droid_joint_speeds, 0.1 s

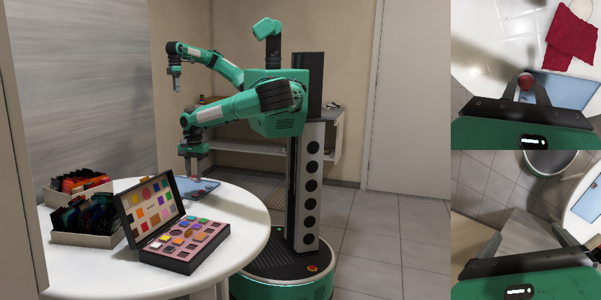R joints 139 63 -117 114 -63 98 -132, 467 -339 1106, 0 0 -100, 0 100 0, 110. L joints 104 61 -118 121 -92 73 109, 482 300 834, 0 0 -100, 77 -64 0, 36. Torso joints 549. Base. Camera 666 1563 1258, -23 -94 -25, -97 24 -1

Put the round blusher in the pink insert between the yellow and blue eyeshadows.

[0.01, -0.01, 0.01, -0.03, 0.02, 0.02, -0.01, 0.00, 0.22, 0.51, -0.11, -0.16, 0.09, 0.15, -0.67, 0.71, -0.013, 0.000, 0.000, 0.00]
